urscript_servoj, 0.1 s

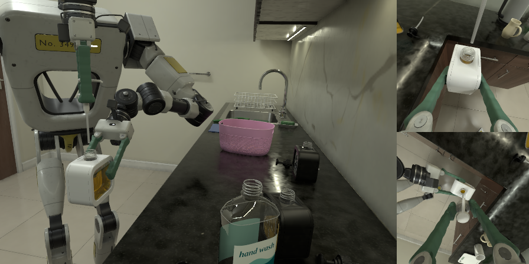R joints 155 1 -120 85 -65 41 -91, 571 -41 291, 0 0 -100, 99 -11 0, 33. L joints 68 27 -63 119 -37 -56 -103, 553 -23 93, 60 -54 -59, -67 -74 0, 61. Torso joints 463. Camera 1224 -166 366, -80 54 -24, 55 83 3
servoj([2.7077, 0.0167, -2.0891, 1.4777, -1.1301, 0.7104, -1.5826]) # right
rq_move(188) # right
servoj([1.1855, 0.4716, -1.0944, 2.0837, -0.6438, -0.9758, -1.7916]) # left
rq_move(129) # left
set_torso([0.463])

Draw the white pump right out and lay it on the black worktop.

servoj([2.7044, 0.0195, -2.0757, 1.4870, -1.1267, 0.6777, -1.5419]) # right
rq_move(254) # right
servoj([1.1857, 0.4967, -1.0842, 2.0902, -0.6433, -0.9527, -1.7928]) # left
rq_move(148) # left
